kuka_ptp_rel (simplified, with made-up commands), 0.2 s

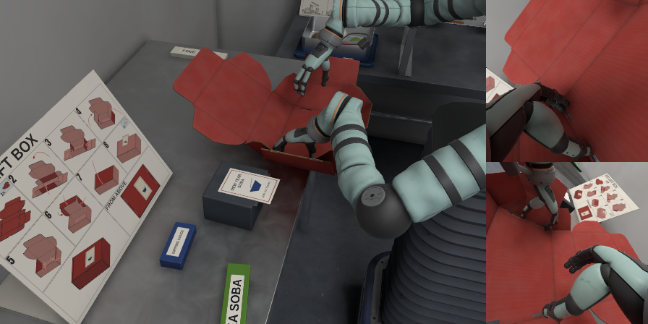R joints 44 48 -35 112 83 -82 28, 484 -129 900, 0 0 -100, 64 77 0, 63, tips 13 2 104, 18 77 105, 4 77 105. L joints 53 38 -63 108 50 -93 99, 482 73 815, 0 1 -100, -99 12 0, 63, tips 13 -1 104, 18 -77 106, 4 -76 105. Torso joints 244. Base. Camera 356 907 1556, 22 -71 -67, -96 -29 -1

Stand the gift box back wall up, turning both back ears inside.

R: PTP_REL {A1 0.37, A2 0.17, A3 0.09, A4 -0.81, A5 1.30, A6 0.01, A7 -1.40}
R: GRIP(58.6)
R: SET_thumb({thumb_x -0.6, thumb_y 4.2, thumb_z 0.0})
R: SET_index({index_x 0.0, index_y -2.1, index_z 0.0})
R: SET_middle({middle_x -0.1, middle_y -3.1, middle_z -0.1})
L: PTP_REL {A1 0.69, A2 -0.11, A3 0.54, A4 0.89, A5 1.55, A6 -1.68, A7 0.44}
L: GRIP(58.4)
L: SET_thumb({thumb_x -0.1, thumb_y -5.0, thumb_z -0.1})
L: SET_index({index_x 0.1, index_y 1.4, index_z 0.0})
L: SET_middle({middle_x 0.1, middle_y 3.6, middle_z 0.0})
